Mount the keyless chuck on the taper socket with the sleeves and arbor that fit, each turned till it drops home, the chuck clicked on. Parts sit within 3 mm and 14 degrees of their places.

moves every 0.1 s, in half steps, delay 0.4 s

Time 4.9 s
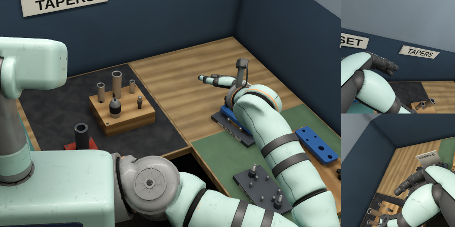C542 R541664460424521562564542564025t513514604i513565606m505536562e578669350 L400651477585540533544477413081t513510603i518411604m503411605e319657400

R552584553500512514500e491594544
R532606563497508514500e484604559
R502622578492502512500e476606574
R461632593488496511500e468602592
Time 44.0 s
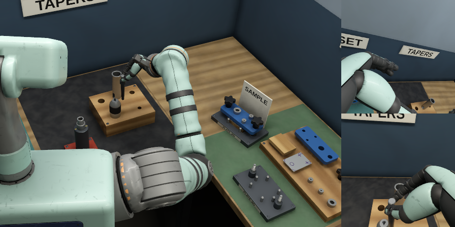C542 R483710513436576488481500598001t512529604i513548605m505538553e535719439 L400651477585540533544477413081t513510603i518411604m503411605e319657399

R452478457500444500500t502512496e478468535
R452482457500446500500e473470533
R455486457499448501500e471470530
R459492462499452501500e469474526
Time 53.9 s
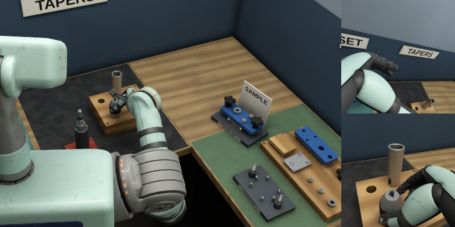C542 R480742518439577519530500595022t513515605i513561606m505537562e520736421 L400651477586540533544477413081t513510603i518411604m503411605e319657399

R501492499i501485496m500500497
R500482497
R499468493m500500497
R493452484
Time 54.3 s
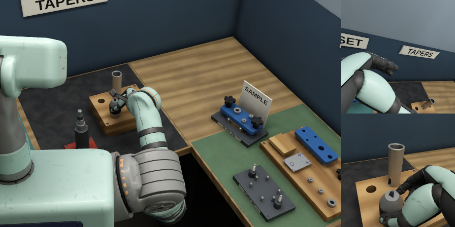C542 R480742518439577519530500595019t513516605i513559605m505537560e520736421 L400651477586540533544477413081t513510603i518411604m503411605e319657399

R484434474m500500497
R474424461e505490517
R468420451e505490517
R462420442m500501498e488492517
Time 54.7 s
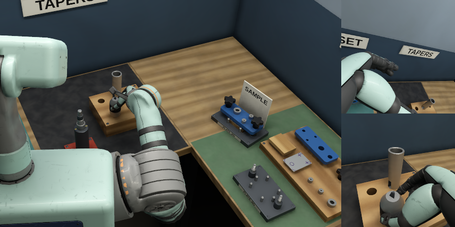C542 R480737518439577519530500595019t512516605i512559605m505537557e519736422 L400651477586540533544477413081t513510603i518411604m503411605e319657399

R460420439e492486524
R457426436e491486525
R456438435e493486525
R457458436e489490518
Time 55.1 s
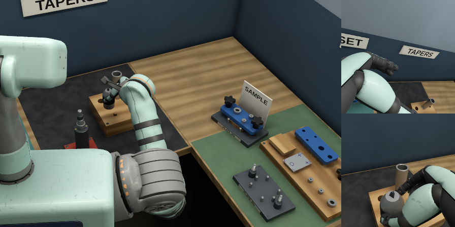C542 R473722509439577520530499595019t512516605i512559605m505537554e518734425 L400651477586540533544477413081t513510603i518411604m503411605e319657399

R464476444e497494511
R473492457e505496506
R485502473e506500497
R495506486e503502494
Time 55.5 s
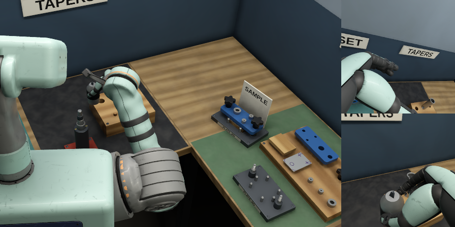C542 R464708495439577520530499595020t512516605i512559605m505538553e516732429 L400651477586540533544477413081t513510603i518411604m503411605e319657399

R499504493
R500502497
hold
hold
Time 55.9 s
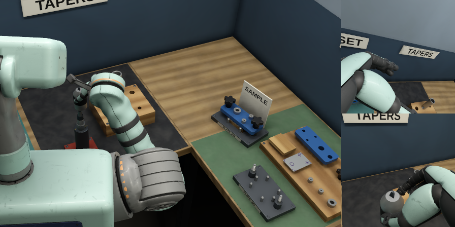C542 R458707487439577520530499595020t512516605i512559605m505538553e517732429 L400651477586540533544477413081t513510603i518411604m503411605e319657399

hold
R503496497
R503498497
hold
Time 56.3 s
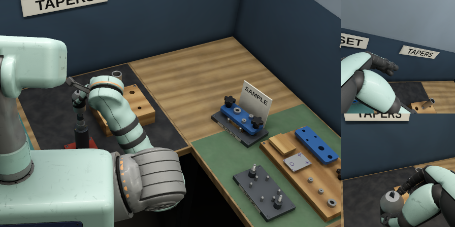C542 R458708487439577519530500595020t512516605i512559605m505538553e517732429 L400651477586540533544477413081t513510603i518411604m503411605e319657399

R501500499
R501502499
R503504497
R503508497
R503508497
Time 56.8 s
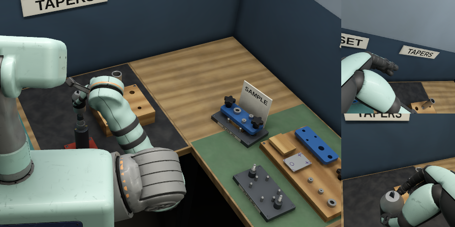C542 R458709487439577519530500595020t512516605i512559605m505538553e518732428 L400651477586540533544477413081t513510603i518411604m503411605e319657399

R503502497
hold
hold
R501502499t501508499i501492499
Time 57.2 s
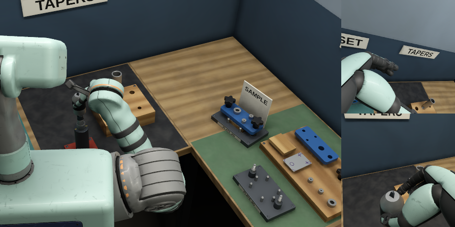C542 R458711487439577519530500595020t512516605i512559605m505538553e519733427 L400651477586540533544477413081t513510603i518411604m503411605e319657399

R501506499t501500500i500499500
R503506497t500499500i500501500
Rt500498500i500501500
R503490497t500498500i500502500
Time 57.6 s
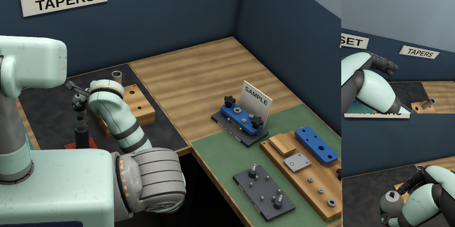C542 R458712487439577519530500595020t512516605i512559605m505538553e519733427 L400651477586540533544477413081t513510603i518411604m503411605e319657399

R500478497t500497500i500502500
R489472494t500493500i500509500m500499503
R478472491t501490500i501512500m500499506e471490522
R472482488t501492500m500498506e481488521
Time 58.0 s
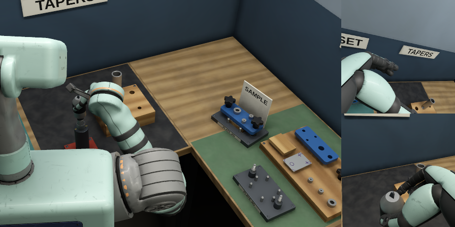C542 R458712487439577519530500595023t512514605i512562606m505538553e519734426 L400651477586540533544477413081t513510603i518411604m503411605e319657399

R472494488m500500505e488492514
R481504491m500500504e497498503
R493512496
R500516500m500500502
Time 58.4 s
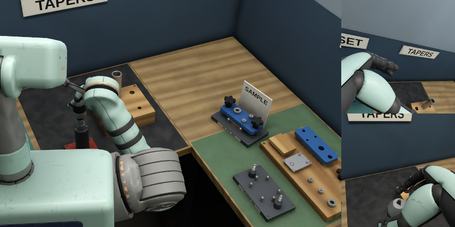C542 R454708486439577519530500595036t512506605i512572606m505536558e515732430 L400651477586540533544477413081t513510603i518411604m503411605e319657399

R500518500
R499520501m500501503
hold
R498520504
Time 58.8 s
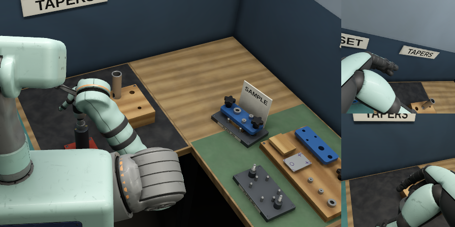C542 R451709485439577520530499595039t513504605i513574606m505536560e515732430 L400651476586540533544477413081t513510603i518411604m503411605e319657399

Rm501500503
Rm501500504
hold
R500518503
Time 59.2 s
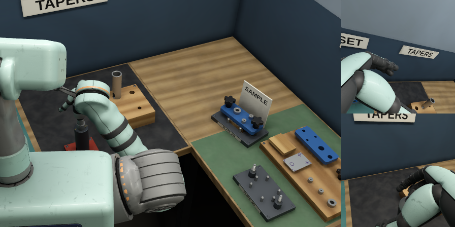C542 R451709485440577521530497595039t513504605i513574606m505537561e515732430 L400651476586540533544477413081t513510603i518411604m503411605e319657400

R500512503
R501504501
R504486499m501501503
R511466498e498484521
R527448494m500501500e513474532
R547442489m499500498e512478524
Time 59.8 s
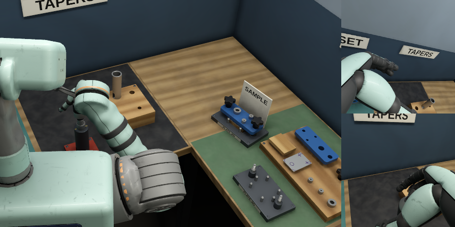C542 R451709485440578520530498595039t513504605i513574606m505536562e514732430 L400651476586540533544477413081t513510603i518411604m503411605e319657400

R566446485e512486516
R576450484e543476520
R578452487e595452529
R577454489e625430526
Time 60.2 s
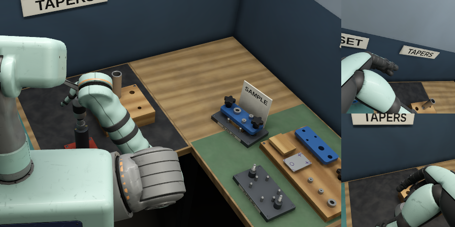C542 R455702485439577519530500595040t513504605i513574606m506537565e515728435 L400651477586540533544477413081t513510603i518411604m503411605e319657399

R566462488e610436512
R547470489e569458501
R524482494
R507492496
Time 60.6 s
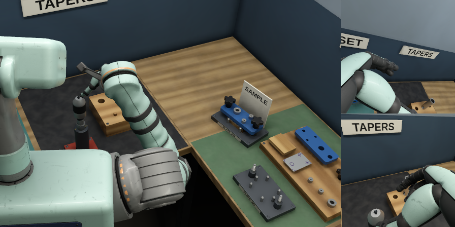C542 R470691482439577520530499595039t513504605i513574606m505537563e533718440 L400651477586540533544477413081t513510603i518411604m503411605e319657399

hold
hold
R501498499
hold
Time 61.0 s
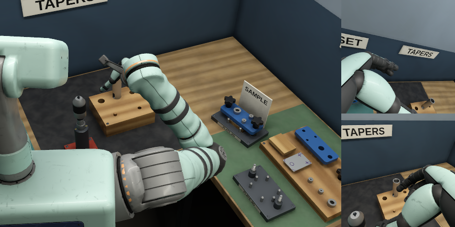C542 R479686480439577519530500595039t513504605i513574606m505537563e543712440 L400651477585540533544477413081t513510603i518411604m503411605e319657399

hold
hold
hold
hold
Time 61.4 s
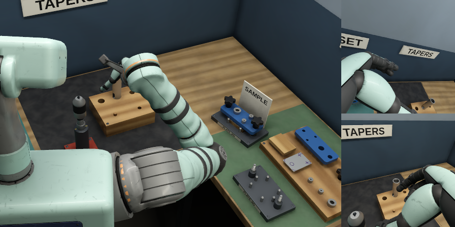C542 R479686480439577519530500595039t513504605i513574606m505537563e543712440 L400651477586540533544477413081t513510603i518411604m503411605e319657399

hold
hold
hold
hold
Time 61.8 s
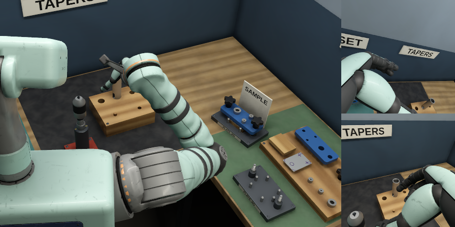C542 R479686480439577519530500595039t513504605i513574606m505537563e543712440 L400651477586540533544477413081t513510603i518411604m503411605e319657399

hold
hold
hold
hold
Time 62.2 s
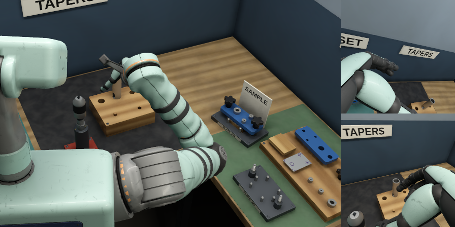C542 R479686480439577519530500595039t513504605i513574606m505537563e543712440 L400651477586540533544477413081t513510603i518411604m503411605e319657399

done
